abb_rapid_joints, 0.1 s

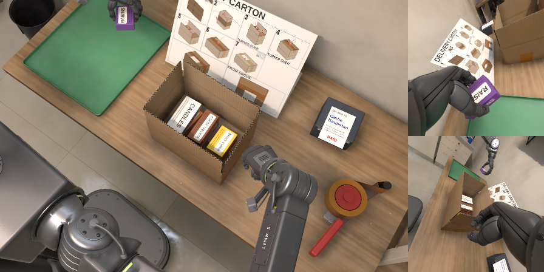R joints 57 90 -54 111 -62 67 131, 414 -345 273, 0 0 -100, 42 91 0, 12, tips 13 27 104, 18 52 105, 3 52 105, -10 52 102, -23 54 92. L joints 80 53 -85 84 104 -56 -23, 578 223 204, -11 -5 -99, -65 76 3, 47, tips 13 -8 104, 18 -67 105, 3 -67 106, -11 -67 102, -23 -67 92. Torso joints 773. Base. Camera 137 -428 1182, 28 23 -93, 63 -78 0
T_ROB_R: MoveAbsJ [57.3,89.7,-53.9,110.9,-61.9,67.0,131.4], vmax, fine, tool0;
T_ROB_R: g_MoveTo 12.0;
T_ROB_R: Set_thumb [12.5,27.1,104.4];
T_ROB_R: Set_index [17.7,51.8,105.4];
T_ROB_R: Set_middle [3.3,51.7,105.0];
T_ROB_R: Set_ring [-10.3,52.2,102.3];
T_ROB_R: Set_little [-23.1,53.8,91.8];
T_ROB_L: MoveAbsJ [80.3,52.9,-84.7,83.6,103.8,-55.8,-22.9], vmax, fine, tool0;
T_ROB_L: g_MoveTo 47.0;
T_ROB_L: Set_thumb [13.3,-7.6,104.5];
T_ROB_L: Set_index [17.5,-67.4,105.2];
T_ROB_L: Set_middle [2.7,-67.0,105.5];
T_ROB_L: Set_ring [-10.9,-66.9,102.3];
T_ROB_L: Set_little [-23.3,-66.6,91.8];
Set_torso [772.6];
Set_base [0.0,0.0,0.0];

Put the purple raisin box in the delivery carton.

T_ROB_R: MoveAbsJ [57.4,89.7,-53.8,110.9,-61.8,67.1,131.4], vmax, fine, tool0;
T_ROB_R: Set_thumb [13.0,26.7,104.4];
T_ROB_R: Set_index [18.0,52.2,105.9];
T_ROB_R: Set_little [-23.0,53.8,91.8];
T_ROB_L: MoveAbsJ [84.1,44.4,-86.3,88.0,102.8,-58.3,-17.7], vmax, fine, tool0;
T_ROB_L: g_MoveTo 31.9;
T_ROB_L: Set_thumb [12.6,-26.7,101.8];
T_ROB_L: Set_index [17.5,-58.0,104.4];
T_ROB_L: Set_middle [3.0,-60.2,104.3];
T_ROB_L: Set_ring [-10.8,-64.6,102.2];
T_ROB_L: Set_little [-23.1,-66.7,92.0];
Set_torso [771.2];
Set_base [0.0,-0.1,0.0];
